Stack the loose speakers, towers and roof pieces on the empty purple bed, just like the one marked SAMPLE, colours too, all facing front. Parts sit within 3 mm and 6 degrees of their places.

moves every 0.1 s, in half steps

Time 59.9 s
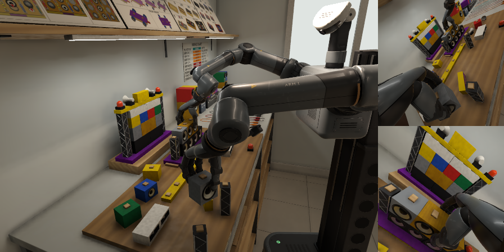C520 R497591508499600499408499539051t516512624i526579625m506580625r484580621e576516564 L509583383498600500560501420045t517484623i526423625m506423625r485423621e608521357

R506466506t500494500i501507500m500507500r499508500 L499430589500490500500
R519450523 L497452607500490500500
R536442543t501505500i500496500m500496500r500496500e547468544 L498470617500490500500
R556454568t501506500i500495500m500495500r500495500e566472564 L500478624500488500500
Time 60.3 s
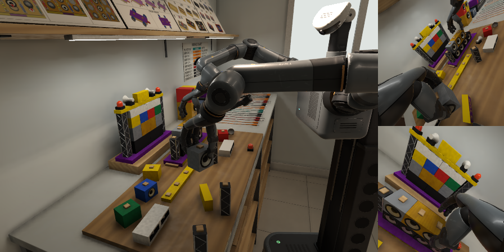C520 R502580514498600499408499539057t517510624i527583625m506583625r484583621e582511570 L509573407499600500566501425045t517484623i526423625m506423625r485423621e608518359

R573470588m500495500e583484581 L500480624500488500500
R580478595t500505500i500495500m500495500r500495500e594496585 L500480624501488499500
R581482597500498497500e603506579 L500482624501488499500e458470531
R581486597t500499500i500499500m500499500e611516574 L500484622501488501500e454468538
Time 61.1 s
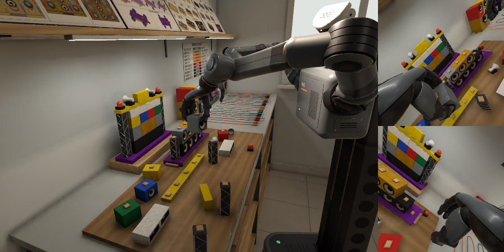C520 R537571557498600499408499538041t517518624i526575625m506576625r485577621e631517600 L508565461499600500579501439045t517484623i526423625m506423625r485423621e587505377

R567488580503500497500i500501500m500501500 L498482623500488500500e450470581
R549490561t500499500i500501500m500501500 L497482622500488500500e452472586
R532494539 L497482622501488501500e458476592
R515498519 L495482620501486501500e463480598
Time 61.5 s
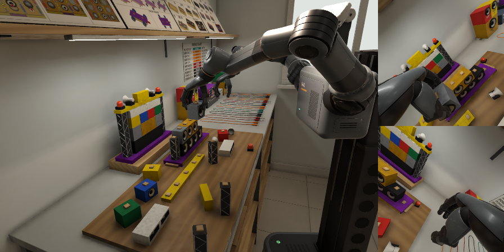C520 R547569569499600500408499538043t517517624i526576625m506577625r485577621e649526601 L508561489500600500584500446045t517484623i526423625m506423625r485423621e577499396

L495482620501486501500t500481497e469486604
L497482622501488501500e476492608
L498486620501488501500e482500611
R500498500 L498498617501488501500e487510611
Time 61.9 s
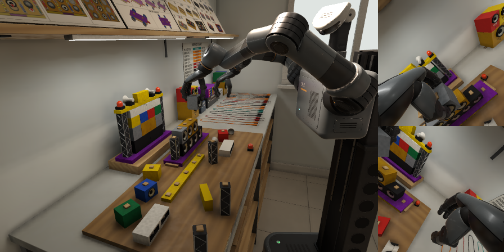C520 R547570569500600500408499538043t517517624i526576625m506577625r485577621e650527601 L507558516500600500589500455045t516484624i526423625m506423625r485423621e571497421

L499514609501490501500e490520609
L499544589501492501500e489530590
L498570562501494501500e490536568
L498584532501496501500e488536542
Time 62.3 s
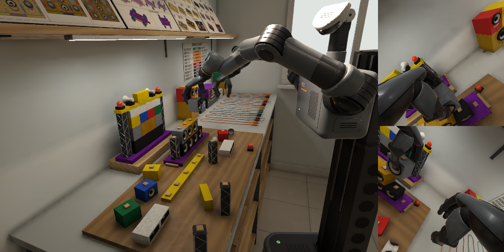C520 R547569569500600500408499538043t517517624i526576625m506577625r485577621e650527601 L507567533499600500591501459045t516484624i526423625m506423625r485423621e569503441

L498586513e487534524
L499572501e488526511
L500556497e491520505
L500534497
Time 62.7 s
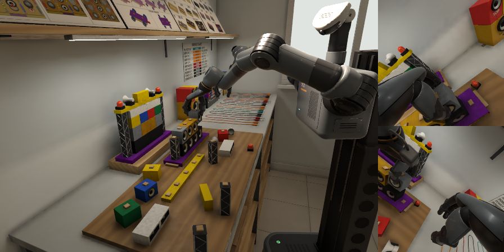C520 R547569569500600500408500538043t517517624i526576625m506577625r485577621e650527601 L507584535499600500592501460045t516484624i526423625m506423625r485423621e567509445

L500518500
L500508500
hold
hold
Lt502480497r500502500
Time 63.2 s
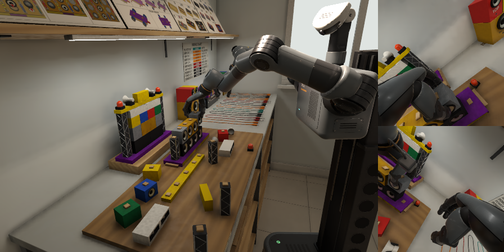C520 R547569569500600500408499538043t517517624i526576625m506577625r485577621e650527601 L507586535499600501592501460045t516484624i526423625m506423625r485423621e566511445

hold
L500500500
hold
hold
L501500499
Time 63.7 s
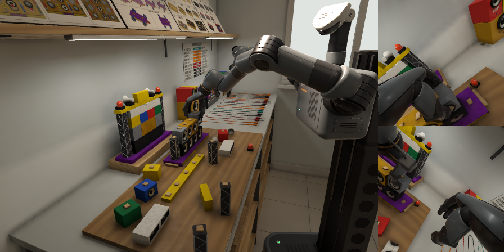C520 R547569569500600500408499538043t517517624i526576625m506577625r485577621e650527601 L507586535499600501592501460045t516484624i526423625m506423625r485423621e566511445

L503500497
hold
hold
hold
L499500496
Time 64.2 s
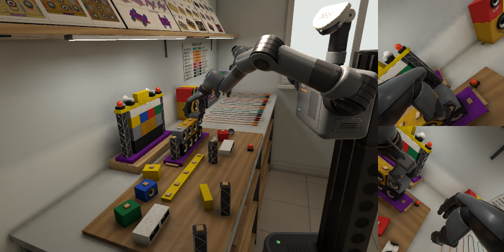C520 R547569569500600500408499538043t517517624i526576625m506577625r485577621e650527601 L507586534499600501592501460045t516484624i526423625m506423625r485423621e566510445

L497502491499500499500
L499504490499502499500
L499506493
L499510496
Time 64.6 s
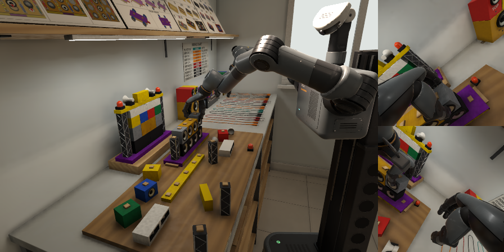C520 R547569569500600500408499538043t517517624i526576625m506577625r485577621e650527601 L507587533500600500591500459045t516484624i526423625m506423625r485423621e566511444

L500512497
L501512499
L500512500
hold
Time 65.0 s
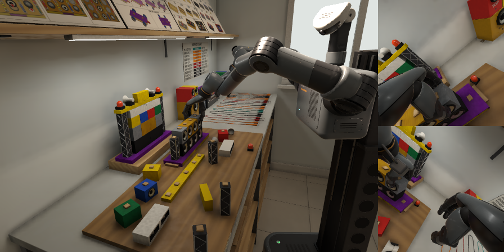C520 R547569569500600500408499538043t517517624i526576625m506577625r485577621e650527601 L507590533500600500591500459045t516484624i526423625m506423625r485423621e565512444

Lt503481497
L501500499
hold
Lt502485498i500508499m500505499
Lt500495500i500503500m500502500r500501500
L501498499t500501500i500499500m500499500r500499500
Lt500501500i500499500r500498500
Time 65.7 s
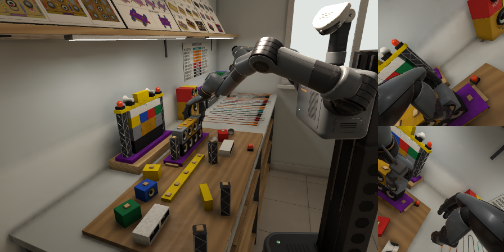C520 R547569569500600500408500538043t517517624i526576625m506577625r485577621e650527601 L507590533499600500591500459047t517486624i526422625m506422625r485423621e565512444

Lt500501500i500498500m500498500r500497500
Lt500502500i500498500m500498500r500497500
L500496500t500506500i501495500m500494500r499494500
L499484499t500507500i501492500m500492500r499493500
L497470494i501495500m500494500
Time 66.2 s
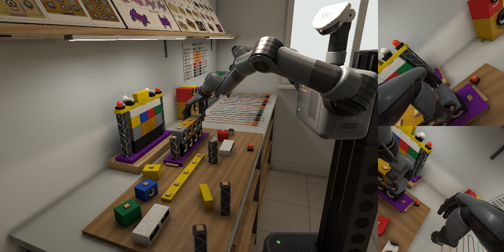C520 R547569569500600500408499538043t517517624i526576625m506577625r485577621e650527601 L507588532500600500591500460058t517491624i527416625m506416625r484416621e565511443

L492454477e508472479
R501498499 L486444456t500503500i500498500m500498500r500497500
R499492490500502500500 L474454426t500505500i500495500m500495500r500495500
R496486479500506500500 L467474402e501480422
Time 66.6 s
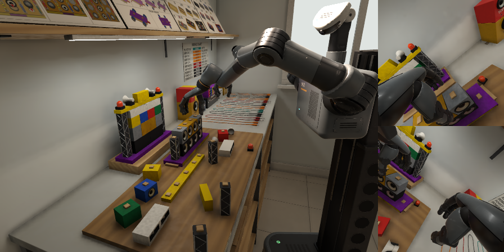C520 R547569569499600500408500539043t517517624i526576625m506577625r485577621e649526601 L503578523499600500591501459067t517495624i527412625m506412625r484411621e566505434

R489494453500510500500 L460486389e504484419
R481506427500514500500 L458488386e505490418
R474514406500520500500 L458490386e508496418
R472518392500524500500 L461490386e512500423
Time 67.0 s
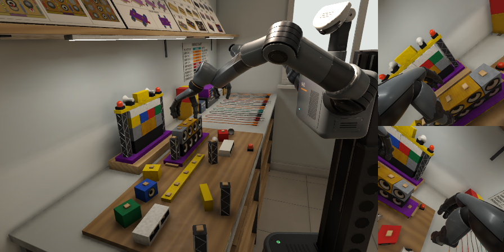C520 R543569554499600500413500549043t517517624i526576625m506577625r485577621e634518600 L495575498499600500591501459073t517498624i528409625m506409625r483409621e567503416

R472518383501526499500 L461490386e515504428
R471518382500526500500 L461488386e516506433
R472518380500526500500 L461488386e517510437
R473520382500526500500 L461490386e517512442
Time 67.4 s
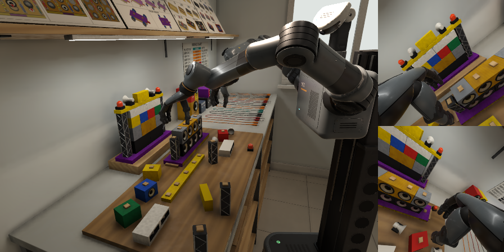C520 R537574528500600500424500565043t517517624i526576625m506577625r485577621e603506586 L486573473499600500591501459073t517498624i528409625m506409625r483409621e571504400

R472520383500526500500 L460490389e516516447
R472518383500526500500 L460488391500500500500e514518454
R472518383499524501500 L460488389e514518459
R472520383500524503500 L462488387e511520465
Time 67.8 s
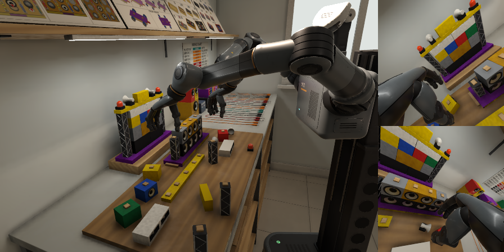C520 R530578502500600500439500579043t517517624i526576625m506577625r485577621e581504560 L477571448499600501591501459073t517498624i528409625m506409625r483409621e574508389

R472520383500524500500 L465488396e506520472
R473520385500524500500 L468490411e503518480
R477518398499522501500 L478492436
R481518419499516501500 L486496459
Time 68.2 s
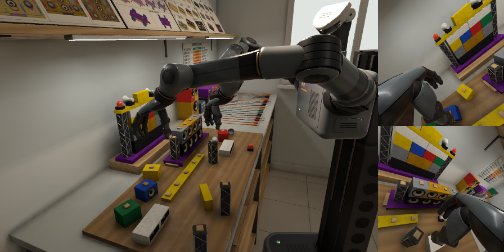C520 R525582477500600501455499589043t517517624i526576625m506577625r485577621e570510533 L470569428500600501591501459073t517498624i528409625m506409625r483409621e575512384

R489524453499510501500 L493498481
R495532480 L499496499
R499528496499502501500 L501498507
R501518501
